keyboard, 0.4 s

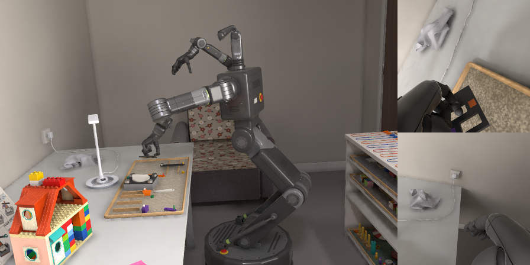R -123 218 2478, -12 91 -40, -96 0 29, 96, tips 15 -12 123, 21 106 124, 4 106 125, -13 107 122, -28 104 102. L -308 640 2058, 0 97 -23, 93 -8 -36, 17, tips 18 -24 107, 17 -68 108, 6 -45 63, -10 -43 56, -22 -42 51. Base. Camera 696, -2 24 97, 100 7 0

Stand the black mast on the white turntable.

L> a13 r19 s27 k11 e10 l5 x15
